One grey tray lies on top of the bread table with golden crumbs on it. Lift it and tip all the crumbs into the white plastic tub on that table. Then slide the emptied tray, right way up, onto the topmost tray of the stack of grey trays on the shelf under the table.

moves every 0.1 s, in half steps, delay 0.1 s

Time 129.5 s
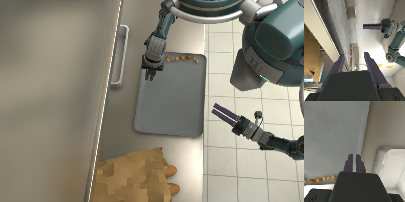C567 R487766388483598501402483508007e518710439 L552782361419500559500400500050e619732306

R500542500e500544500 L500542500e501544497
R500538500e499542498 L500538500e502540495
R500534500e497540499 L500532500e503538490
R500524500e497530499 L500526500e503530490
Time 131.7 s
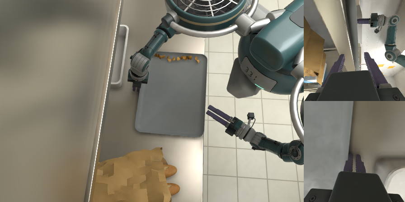C567 R472792388483598501402483508007e517728431 L548792364419500559500400500050e618746307

R564504494
R562502495
R562502495
R556502495
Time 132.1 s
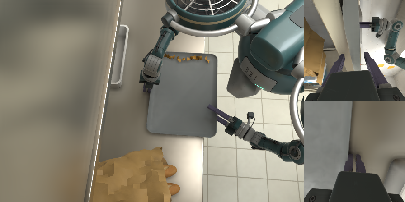C567 R484792387482598501402482508007e520729436 L548792365419500559500400500050e618746307

R533500497
R506492504
R481466513
R464442524
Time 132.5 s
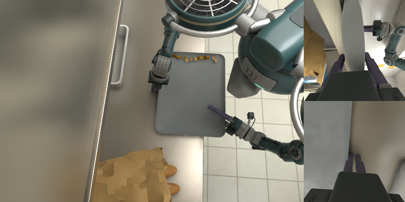C567 R491792387482598501402482508007e521729438 L548792365419500559500400500050e618746307

R454434538
R454442548
R452448562
R451456571
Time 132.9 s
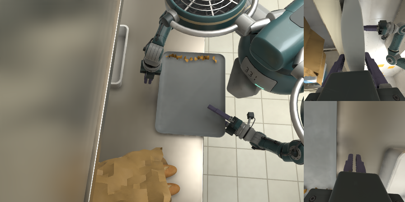C567 R483780394483598501402482508007e519721443 L548792365419500559500400500050e618746307

R448460580
R447466583
R441470578
R434476570
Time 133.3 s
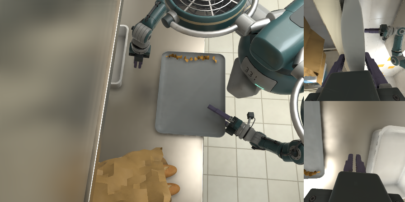C567 R472772409483599501402483508007e519709451 L548792365419500559500400500050e618746307

R425482563
R425494552
R429510540
R441524530
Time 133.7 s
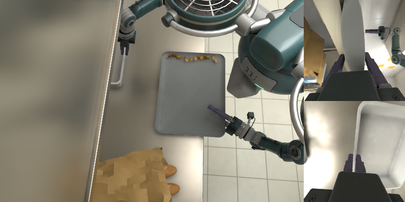C567 R458768423483599501402483508007e517709448 L548792365419500559500400500050e618746307

R458538519
R476548511
R492560503
R500556500
